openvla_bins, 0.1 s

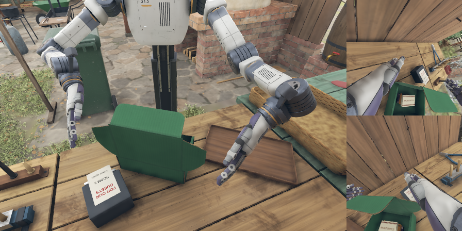R -220 11 558, 82 54 19, -31 70 -65, 29, tips 55 104 74, 27 143 97, 4 153 102, -17 145 98, -40 123 85. L 103 65 483, -90 5 44, 7 -97 24, 30, tips 56 -104 74, 26 -143 97, 4 -153 102, -18 -145 97, -40 -123 85. Base. Camera 605, -2 -75 -66

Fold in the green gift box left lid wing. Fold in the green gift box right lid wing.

128 131 125 145 144 121 78 128 128 128 128 128 128 128 128 128 128 128 128 128 128 128 119 129 128 128 128 128 79 128 128 128 128 128 128 128 128 128 128 128 128 128 128 128 128 128 128
